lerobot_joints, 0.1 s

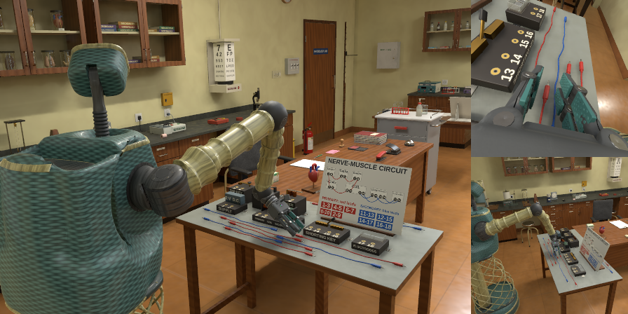R joints 112 18 20 92 -82 -82 -19, 736 -400 57, -19 -78 -59, -97 25 -1, 33. Torso joints 679. Base. Camera -900 -942 817, 87 44 -24, 44 -90 -4
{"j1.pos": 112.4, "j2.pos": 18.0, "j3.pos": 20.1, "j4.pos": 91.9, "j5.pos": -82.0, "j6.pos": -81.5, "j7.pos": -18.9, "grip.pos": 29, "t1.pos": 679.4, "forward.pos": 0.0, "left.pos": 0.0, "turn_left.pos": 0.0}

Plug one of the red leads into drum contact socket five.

{"j1.pos": 111.6, "j2.pos": 17.9, "j3.pos": 19.7, "j4.pos": 91.9, "j5.pos": -82.4, "j6.pos": -80.7, "j7.pos": -18.4, "grip.pos": 16, "t1.pos": 679.4, "forward.pos": 0.0, "left.pos": 0.0, "turn_left.pos": 0.0}
